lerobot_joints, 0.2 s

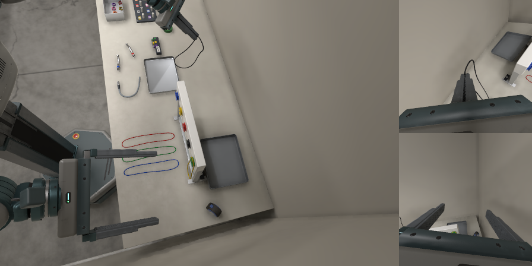R joints 154 -12 143 130 -56 -63 62, 647 -329 1461, 90 19 -39, 10 -96 -25, 128. L joints 63 54 -54 111 -133 75 16, 740 330 1241, 71 -4 -70, -39 -85 -35, 3. Torso joints 914. Base. Camera 697 -398 1949, 9 38 -92, 99 2 11
{"right_j1.pos": 154.0, "right_j2.pos": -12.3, "right_j3.pos": 142.7, "right_j4.pos": 130.4, "right_j5.pos": -55.5, "right_j6.pos": -62.8, "right_j7.pos": 61.6, "right_grip.pos": 100, "left_j1.pos": 63.1, "left_j2.pos": 54.3, "left_j3.pos": -53.8, "left_j4.pos": 110.9, "left_j5.pos": -132.6, "left_j6.pos": 75.2, "left_j7.pos": 16.4, "left_grip.pos": 2, "t1.pos": 914.3, "forward.pos": 0.0, "left.pos": 0.0, "turn_left.pos": 0.0}

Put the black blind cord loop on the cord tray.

{"right_j1.pos": 154.0, "right_j2.pos": -12.8, "right_j3.pos": 143.0, "right_j4.pos": 130.4, "right_j5.pos": -55.3, "right_j6.pos": -62.6, "right_j7.pos": 61.9, "right_grip.pos": 100, "left_j1.pos": 62.9, "left_j2.pos": 54.5, "left_j3.pos": -53.7, "left_j4.pos": 110.4, "left_j5.pos": -132.3, "left_j6.pos": 74.8, "left_j7.pos": 16.0, "left_grip.pos": 3, "t1.pos": 914.3, "forward.pos": 4.1, "left.pos": 27.9, "turn_left.pos": -3.9}
